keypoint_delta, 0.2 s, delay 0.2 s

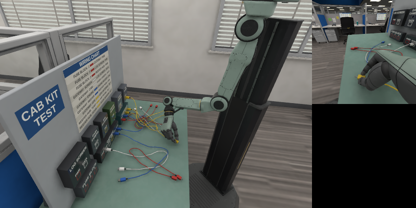R 157 782 814, 46 82 -35, -60 0 -80, 1, tips 21 40 149, 22 68 150, 8 53 77, -13 50 69. Base. Camera 816, 2 53 85, 100 -4 0

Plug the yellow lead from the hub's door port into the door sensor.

R486454521483501475483501487t503533486i506467484m500501498r500502499
